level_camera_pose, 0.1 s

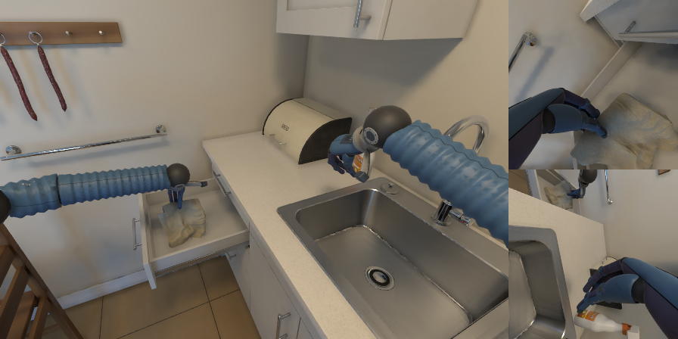R 274 369 610, 40 85 36, -67 0 74, 18, tips 15 25 144, 23 58 142, 6 58 142, -11 58 138. L -318 669 825, -11 99 0, 41 5 -91, 1, tips 15 -35 144, 23 -51 142, 6 -51 142, -11 -47 138. Camera 1457, 0 51 86, 100 0 0
R569592403540585536433500574018t500500500i500500500m500500500r500500500 L421667456489599500541505409001t500500500i500500500m500500500r500500500

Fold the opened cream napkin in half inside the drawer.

Rt499499500 L418671461490599500541504409000t501487499i498507497m501504499r500500499
